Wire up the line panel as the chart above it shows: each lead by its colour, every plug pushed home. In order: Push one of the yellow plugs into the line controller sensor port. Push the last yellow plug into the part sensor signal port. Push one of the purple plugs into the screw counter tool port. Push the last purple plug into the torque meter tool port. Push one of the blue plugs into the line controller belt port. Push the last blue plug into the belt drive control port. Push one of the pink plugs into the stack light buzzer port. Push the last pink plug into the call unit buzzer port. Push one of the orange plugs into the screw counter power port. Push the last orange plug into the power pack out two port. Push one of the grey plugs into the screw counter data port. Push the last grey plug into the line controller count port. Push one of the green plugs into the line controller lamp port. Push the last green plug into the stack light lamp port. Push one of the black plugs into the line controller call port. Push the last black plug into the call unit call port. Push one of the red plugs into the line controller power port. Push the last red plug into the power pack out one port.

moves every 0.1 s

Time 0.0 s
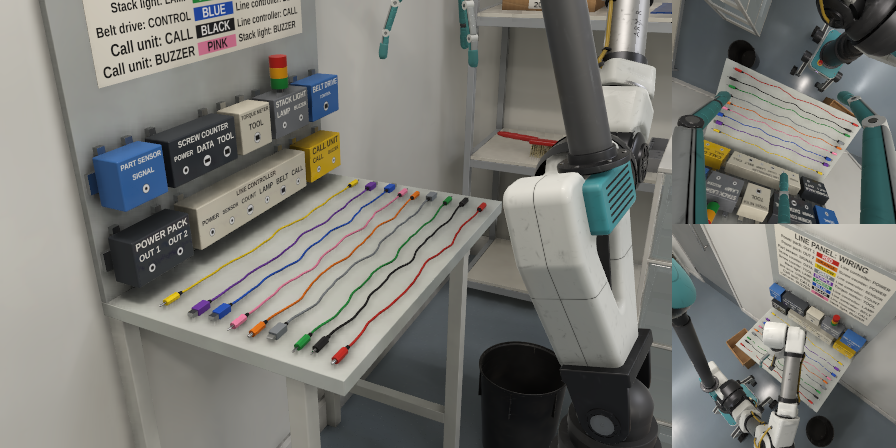C524 R545546540500600500442500419175t500404700i583548700m417548700e627506552

R500499498
Rt500506500i495497500m505497500
R500498498t500512500i490494500m510494500
Rt500511500i490494500m510494500
Rt500511500i491495500m509495500
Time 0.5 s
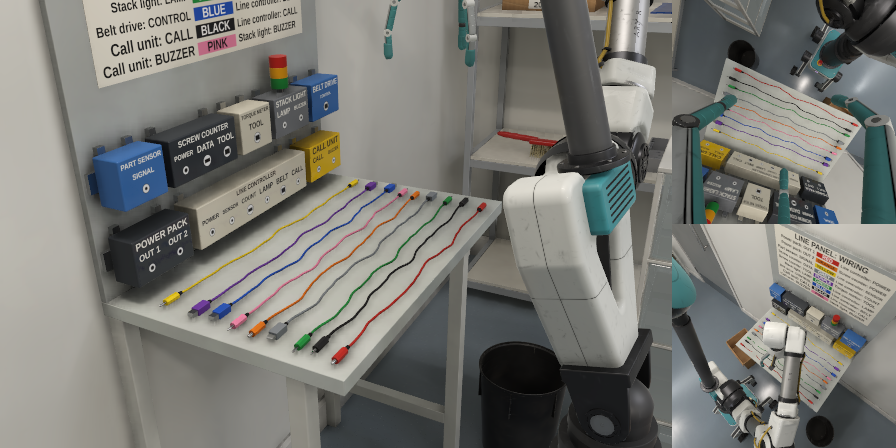C524 R545546540500600500442500419156t500416700i573542700m427542700e627506552

Rt500511500i490495500m510495500
Rt500511500i491495500m509495500
Rt500511500i491495500m509495500
Rt500511500i491494500m509494500
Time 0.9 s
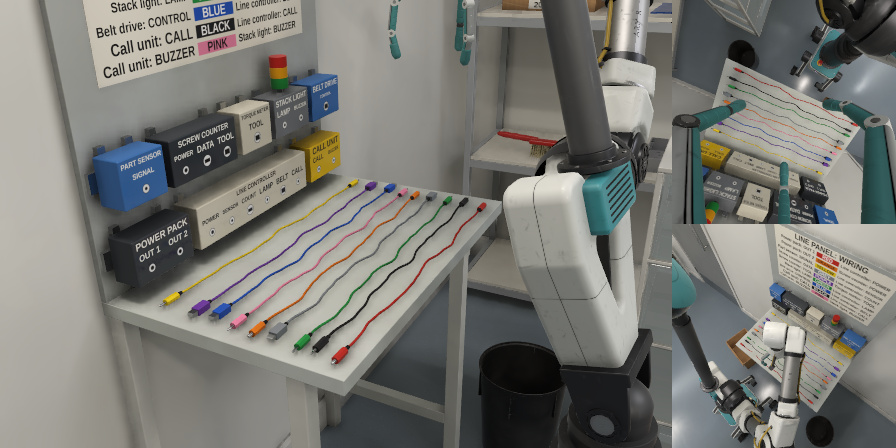C524 R545546540500600500442500419128t500430700i561536700m439536700e627506552

Rt500511500i491494500m509494500
Rt500511500i490494500m510494500
R501498497t500511500i490495500m510495500
Rt500511500i490495500m510495500
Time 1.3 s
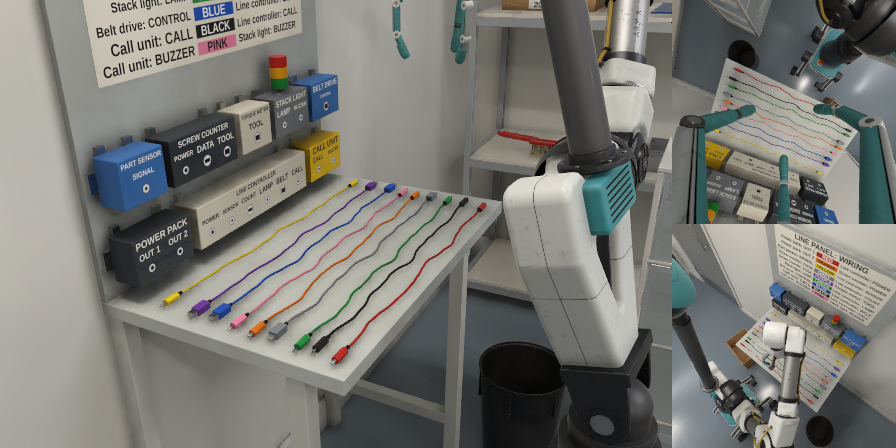C524 R545546540500600500442500419101t500444700i550529700m450529700e627506552

Rt500512500i490494500m510494500
Rt500512500i490494500m510494500
R500498498t500512500i490494500m510494500
Rt500512500i489494500m511494500
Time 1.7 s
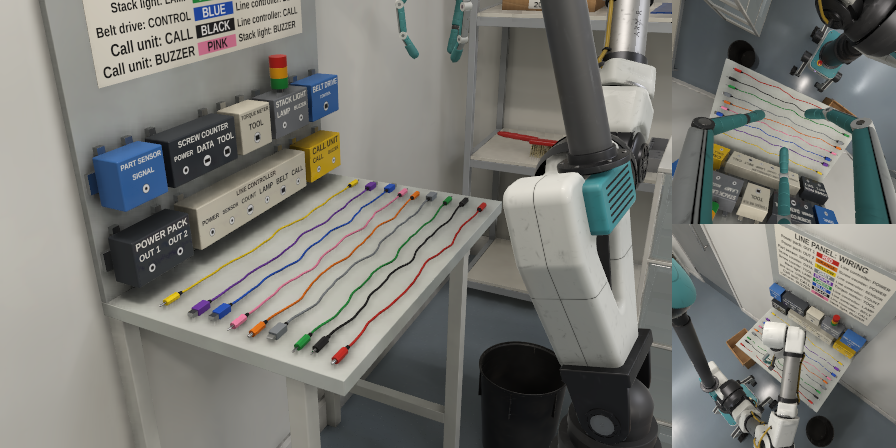C524 R545546540500600500442500419067t500462700i535520700m465520700e627506552

Rt500513500i489494500m511494500
Rt500513500i489494500m511494500 B499501500
Rt500513500i489493500m511493500 B494507500
Rt500506500i489493500m511493500 B484517500
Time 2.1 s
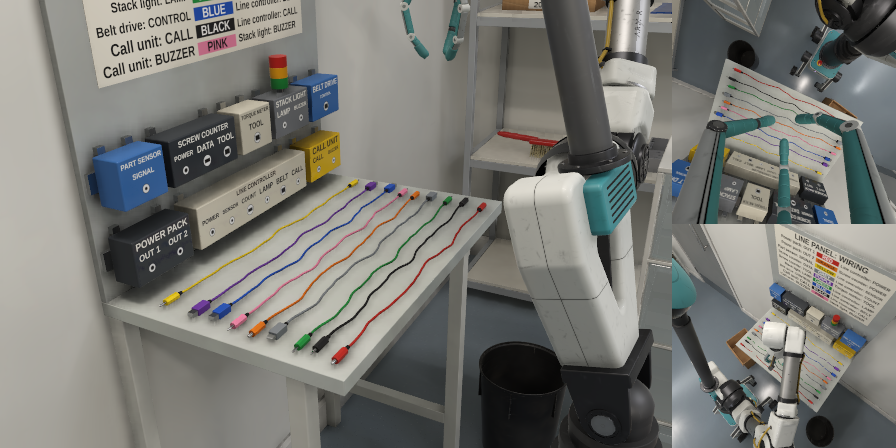C524 R545546539500600499442499419033t500480700i521512700m479512700e627506550

Rt500505500i495497500m505497500 B474528499
Rt500503499i498499499m502499499 B467536499
R497498493t500507498i493496497m507496497 B465538500
Rt500501500i498499500m502499500 B469533500
